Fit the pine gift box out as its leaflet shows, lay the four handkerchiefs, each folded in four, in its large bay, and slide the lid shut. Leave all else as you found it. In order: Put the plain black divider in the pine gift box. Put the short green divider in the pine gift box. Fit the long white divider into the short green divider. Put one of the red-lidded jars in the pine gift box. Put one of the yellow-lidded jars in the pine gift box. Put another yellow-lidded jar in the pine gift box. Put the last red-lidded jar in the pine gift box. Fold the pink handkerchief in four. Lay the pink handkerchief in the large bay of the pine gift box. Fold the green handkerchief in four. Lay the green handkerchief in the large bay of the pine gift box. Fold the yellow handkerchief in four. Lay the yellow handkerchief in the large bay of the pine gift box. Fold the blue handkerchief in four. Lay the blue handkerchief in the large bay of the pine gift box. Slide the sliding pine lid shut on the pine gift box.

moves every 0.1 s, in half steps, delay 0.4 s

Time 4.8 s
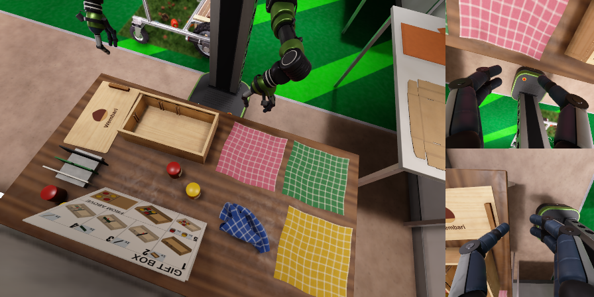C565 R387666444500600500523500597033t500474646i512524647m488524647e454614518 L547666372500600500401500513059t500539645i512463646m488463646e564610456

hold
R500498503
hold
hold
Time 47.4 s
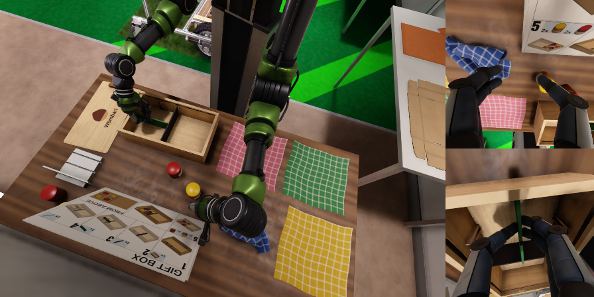C565 R431687367521598506527488596000t500491644i512507646m488507646e470612451 L503665265500600500406500534059t500539645i512463646m488463646e541610343

R500508500
R500508500
R501506501
R500510503
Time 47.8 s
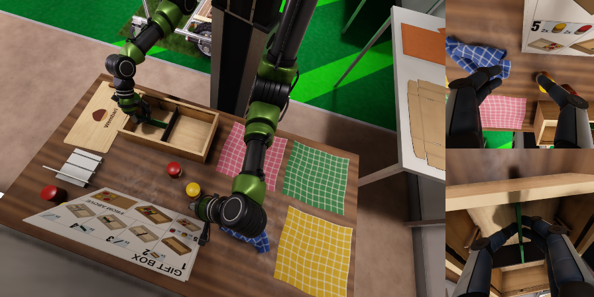C565 R431689367521598506527488596000t500491644i512507646m488507646e470612451 L503665265500600500406500534059t500539645i512463646m488463646e541610343

hold
R500500503
Rt500517491i500481490m500482491
R501500501
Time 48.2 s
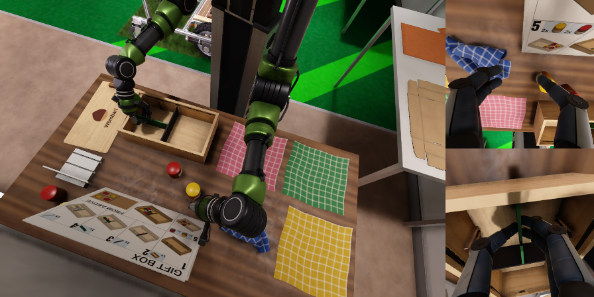C565 R431689367521598506527488596000t500491644i512507646m488507646e469612451 L503665266500600500406500534059t500539645i512463646m488463646e541610343

hold
hold
hold
hold
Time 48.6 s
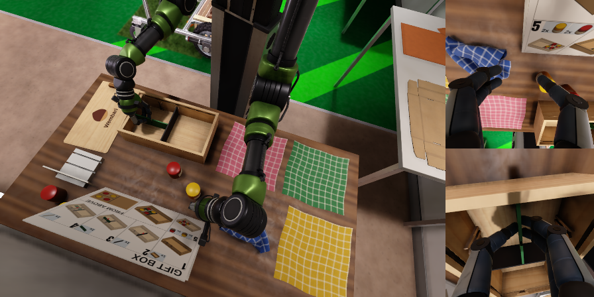C565 R431689367521598506527488596000t500491644i512507646m488507645e469612451 L503665265500600500406500534059t500539645i512463646m488463646e541610343

hold
R501500504500498500500
hold
hold
R501500504500498500500
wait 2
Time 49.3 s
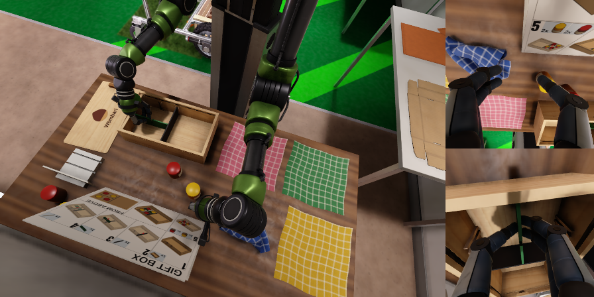C565 R431689367521598507527488596000t500491644i512507646m488507645e469612451 L503665265500600500406500534059t500539645i512463646m488463646e541610343

hold
Rt500514494i500486493m500487494
Rt500505498i500495498m500495498
Rt500499500i500501500m500501500
R501500501t500498500i500502500m500502500
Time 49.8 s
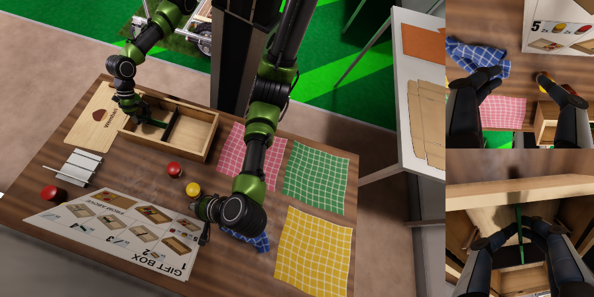C565 R431689368520598507526488596000t500491644i512507646m488507645e470612451 L503665265500600500406500534059t500539645i512463646m488463646e541610343

Rt500497500i500503500m500503500
Rt500496500i500504500m500504500
Rt500493500i500507500m500506500
Rt500495500m500506500
Rt500497501
Rm500503501
hold
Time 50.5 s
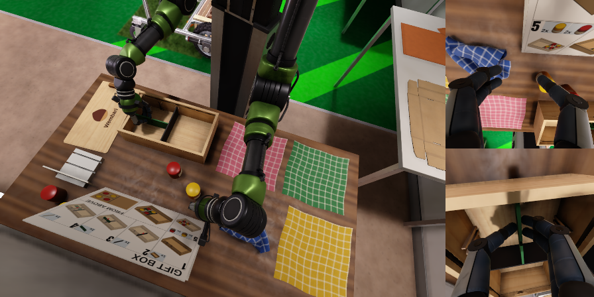C565 R431689368521598507526488596008t500486645i512511646m488511646e470612451 L503665265500600500406500534059t500539645i512463646m488463646e541610343

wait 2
R499492501
R499484501
R497466503
R498452504
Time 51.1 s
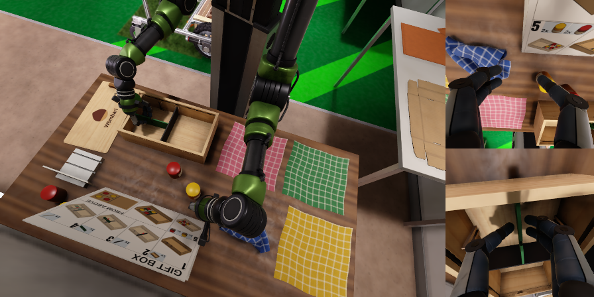C565 R431689368521598507526488596018t500482646i512516646m488517647e470612451 L503665265500600500406500534059t500539645i512463646m488463646e541610343

R496436501
R492430494
R474434470497498503500
R455446441496496507500
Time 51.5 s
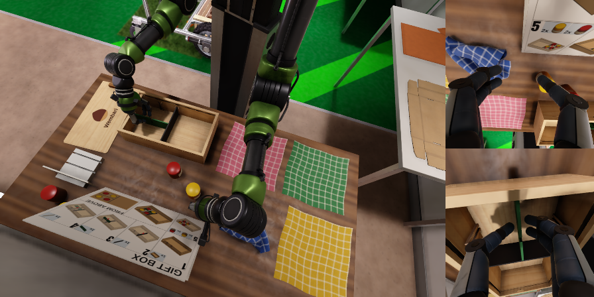C565 R431686368521598507526488596018t500482646i512516646m488517647e470612451 L503665265500600500406500534059t500539645i512463646m488463646e541610343

R438464418493496510500
R429476405493496510500
R426484399491496511500
R425484398491494511500
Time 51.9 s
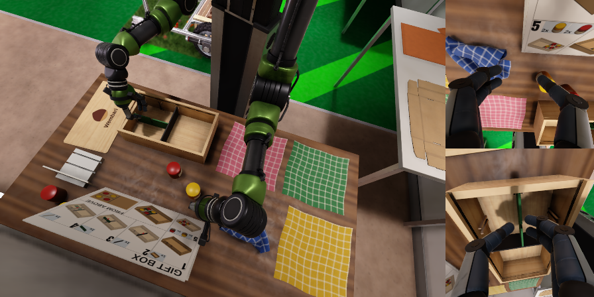C565 R428675365520598506525489596018t500482646i512516646m488517647e470612451 L503665266500600500406500534059t500539645i512463646m488463646e541610343

R425486398491494514500
R423488399493496513500
R423496399494500511500
R423502399497504508500
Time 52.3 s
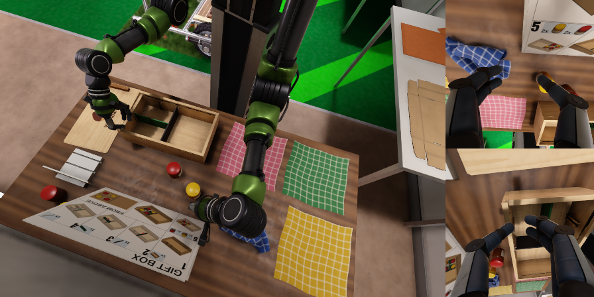C565 R416671349514599502523494597018t500482646i512516646m488517647e462614439 L503665265500600500406500534059t500539645i512463646m488463646e541610343

R420508399500506508500
R420512399501508507500
R422516400504510507500
R422518403504512507500
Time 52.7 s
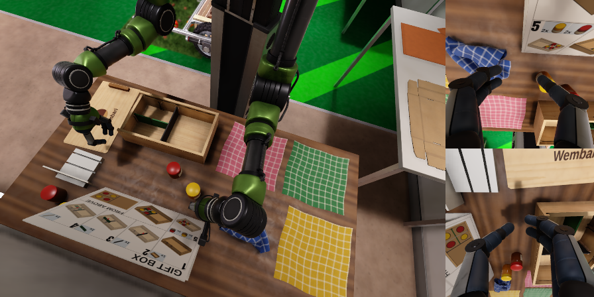C565 R403670332508600499522499598018t500482646i512516646m488517647e452614424 L503665265500600500406500534059t500539645i512463646m488463646e541610343

R425524406506512506500
R429530413504512507500
R449534438
R471538464500504503500
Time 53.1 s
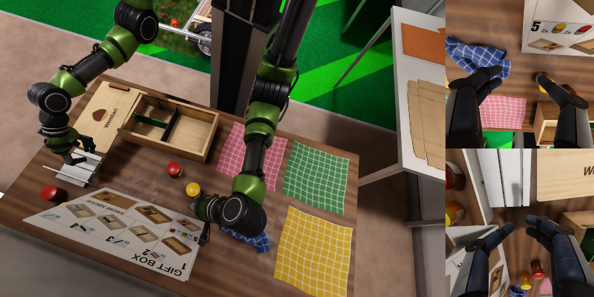C565 R390673315504600501526498596018t500482646i512516646m488517647e441609406 L503665265500600500406500534059t500539645i512463646m488463646e542610343

R488542487
R496544498
R500542503
R500536503
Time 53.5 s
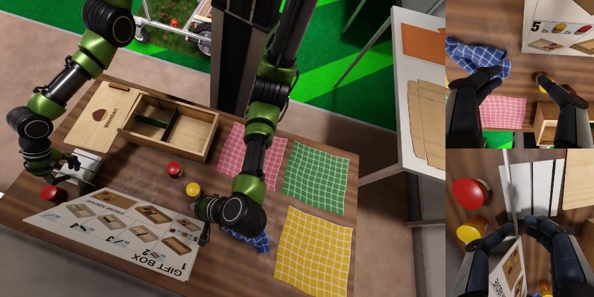C565 R379678301501600504532496595018t500482646i512516646m488517647e429597387 L503665265500600500406500534059t500539645i512463646m488463646e542610343

R500526503
R501516504
R501508504
hold
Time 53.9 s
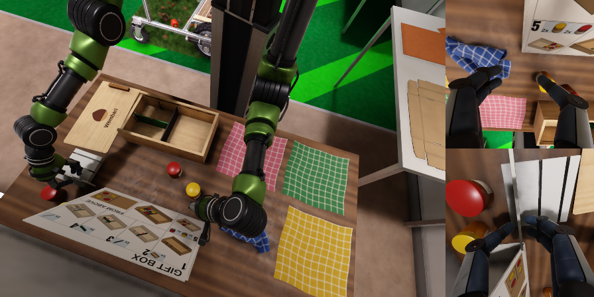C565 R378686300501600504532496595018t500482646i512516646m488517647e425592381 L503665266500600500406500534059t500539645i512463646m488463646e542610343

hold
hold
hold
hold
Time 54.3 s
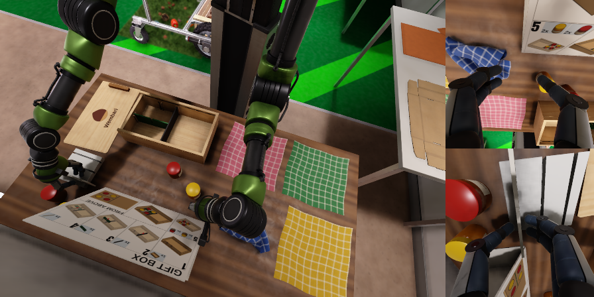C565 R378689300501600503532496595018t500482646i512516646m488517647e423588378 L503665265500600500406500534059t500539645i512463646m488463646e542610343

hold
R503494503
hold
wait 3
Rt500504500i500497501m500495500
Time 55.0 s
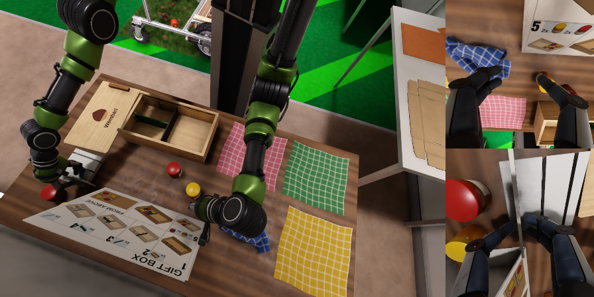C565 R378689300501600503532497595018t500482646i512516646m488517647e423588378 L503665265500600500406500534059t500539645i512463646m488463646e542610343

Rt500505500i500496501
Rt500505500i500496500m500494500
Rt500505500i500494500m500494500
Rt500505500i500494500m500494500
Rt500505500i500494500m500494500
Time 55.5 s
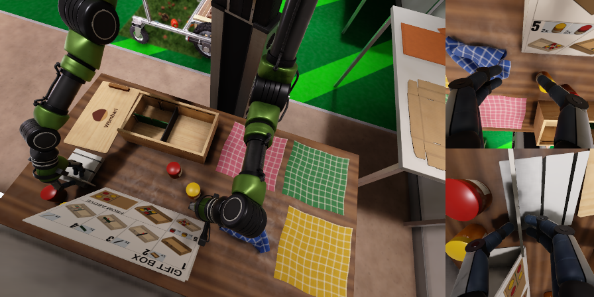C565 R378689300501600503532497595016t500483646i512516646m488516647e423588378 L503665265500600500406500534059t500539645i512463646m488463646e542610343

Rt500501500i500494500m500499500
Rt500508496i500494497m500493497
Rt500517491i500488493m500487493
Rt500523486i500483490m500482490
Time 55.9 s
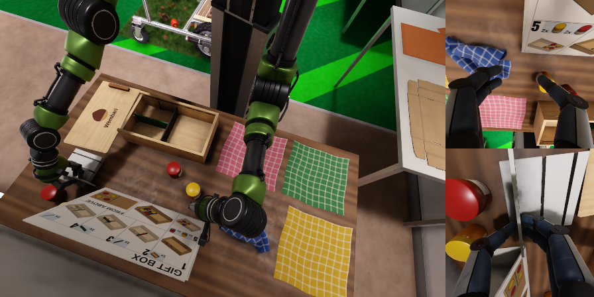C565 R378689300501600503532497595004t500489646i512510647m488510647e423588378 L503665265500600500406500534059t500539645i512463646m488463646e542610343

Rt500522488
Rm500482491
hold
R501494504
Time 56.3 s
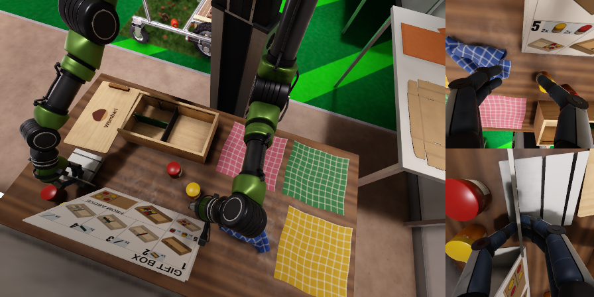C565 R378689300501600503532496595000t500491645i512508647m488508647e423588378 L503665265500600500406500534059t500539645i512463646m488463646e542610343

R501488504
R501480504
R501468504
R503456503
R503448506
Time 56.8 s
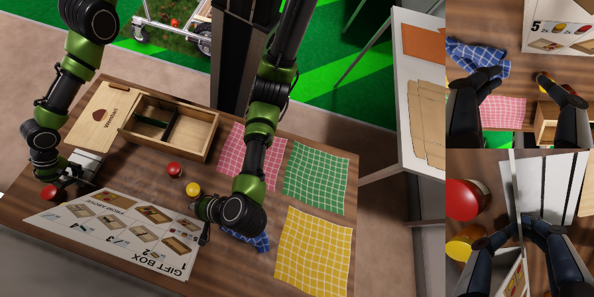C565 R378689300501600503532496595000t500492644i512508646m488508646e423588378 L503665265500600500406500534059t500539645i512463646m488463646e542610343

R505438509
R509428519
R513422529
R520420536
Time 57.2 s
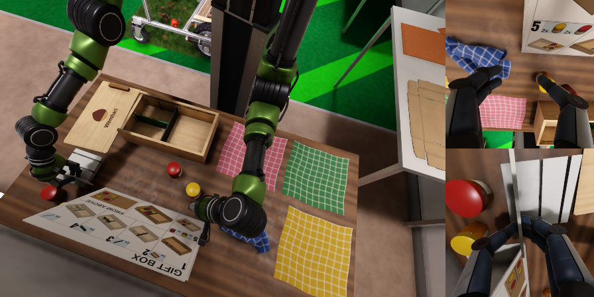C565 R378685300501600503532497595000t500492644i512508646m488508646e425592382 L503665265500600500406500534059t500539645i512463646m488463646e542610343

R527430543500492500500
R540448550500480500500
R550468558500466500500
R558482564500458500500
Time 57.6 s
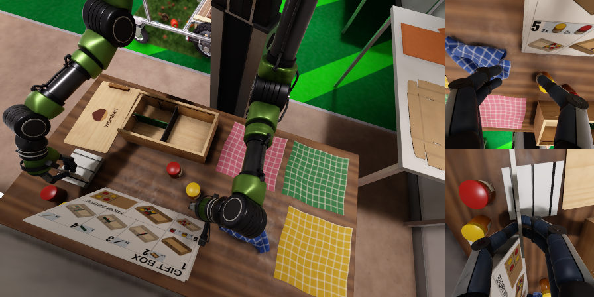C565 R379674302501600503532497595000t500492644i512508646m488508646e430598389 L503665265500600500406500534059t500539645i512463646m488463646e542610343

R562492565499454499500
R565496565499452499500
R566496567499450499500
R566496567499450499500
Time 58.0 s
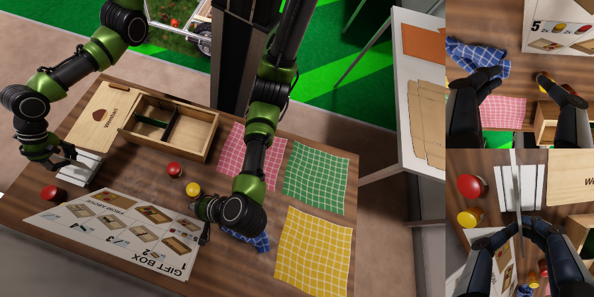C565 R385664310500600503524497597000t500492644i512508646m488508646e436605398 L503665265500600500406500534059t500539645i512463646m488463646e542610343

R566498567499452499500
R566498567499452499500
R566498567499452499500
R565498568499452499500
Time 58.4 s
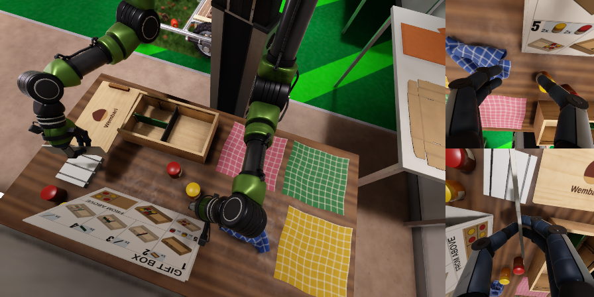C565 R395663320500600502497498600000t500492644i512508646m488508646e442610409 L503665265500600500406500534059t500539645i512463646m488463646e542610343

R562498568499452499500
R561498569500452500500
R559500571501452501500
R558502572504452502500
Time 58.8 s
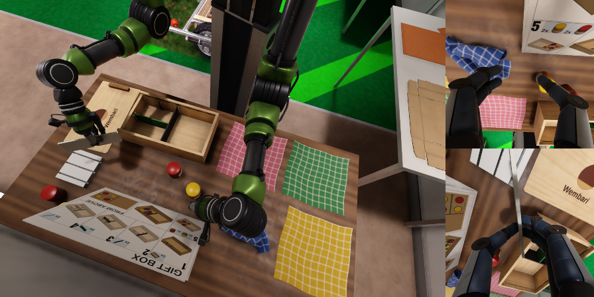C565 R406663331499600500469499595000t500492644i512508646m488508646e449613419 L503665265500600500406500534059t500539645i512463646m488463646e542610343

R555502572506454503500
R552502572504454504500
R552502572506452506500
R552504575506452506500
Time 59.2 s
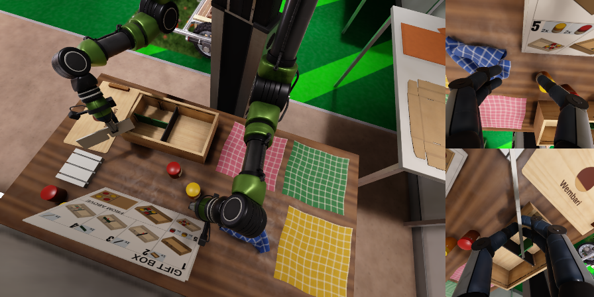C565 R416663342499600500444500583000t500492644i512508646m488508646e455614429 L503665265500600500406500534059t500539645i512463646m488463646e542610343

R552504575506452506500
R552504575504454504500
R551504573504456504500t500520490
R548506568506458503500
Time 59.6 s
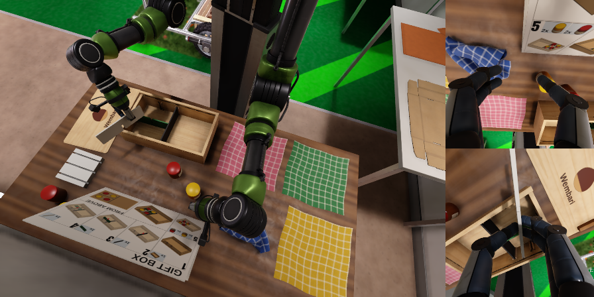C565 R425663354496600501424496565000t500492644i512508646m488508646e460614437 L503665265500600500406500534059t500539645i512463646m488463646e541610343

R541508558504468502500
R530510543503480500500
R519510529
R511508517
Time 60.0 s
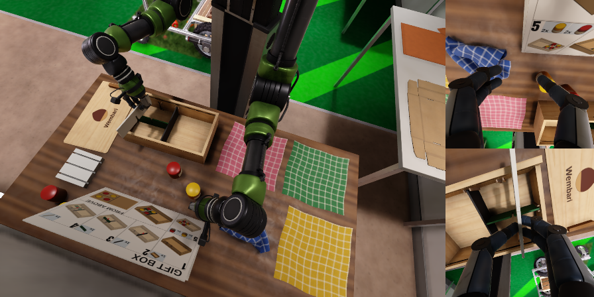C565 R434664366492600502410492542000t500492644i512508646m488508646e466613446 L503665265500600500406500534059t500539645i512463646m488463646e541610343

R507506510
hold
hold
hold
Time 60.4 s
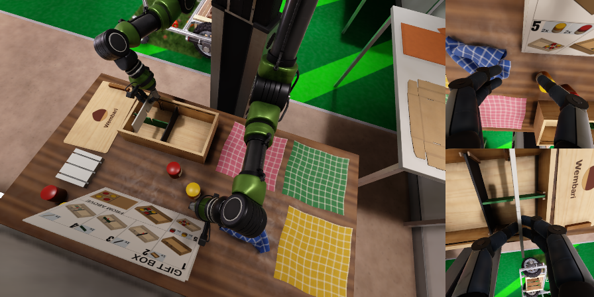C565 R439666374491600503405490528000t500492644i512508646m488508646e469612453 L503665265500600500406500534059t500539645i512463646m488463646e541610343

hold
hold
R500500500
hold
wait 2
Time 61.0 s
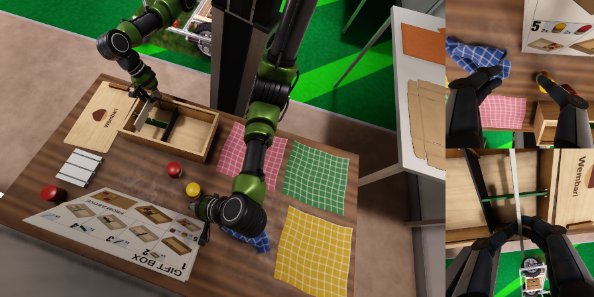C565 R440666375491600503405491528000t500492644i512508646m488508646e469611454 L503665265500600500406500534059t500539645i512463646m488463646e541610343

hold
R499500501
R499502501
R500504500
R500504500
R501506499
R500508500
R500510500
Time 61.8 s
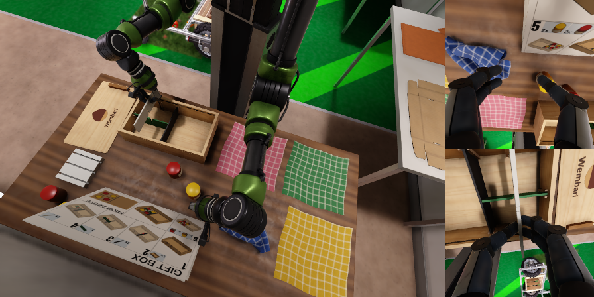C565 R440667374491600503405491528000t500492644i512508646m488508646e469612454 L503665265500600500406500534059t500539645i512463646m488463646e541610343

R500512500
R501512501
R500512503
R500512503
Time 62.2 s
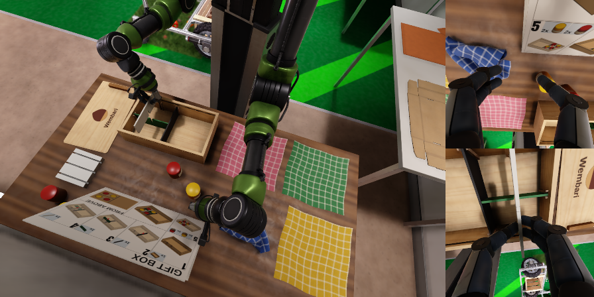C565 R440668374491600503405491528000t500492644i512508646m488508646e469612453 L503665265500600500406500534059t500539645i512463646m488463646e541610343

R500514503
R501514501
R501514501
R501512501
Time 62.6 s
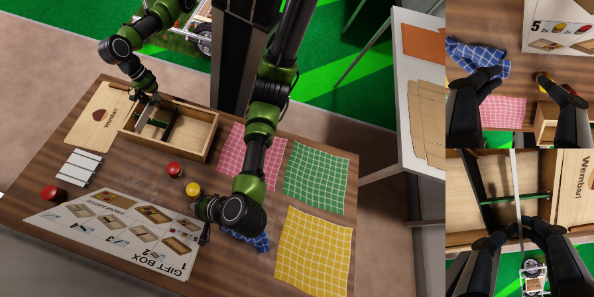C565 R440670374491600503405490528000t500492644i512508646m488508646e469612453 L503665265500600500406500534059t500539645i512463646m488463646e541610343

R500512503
R500512503
R500514503
R501514501
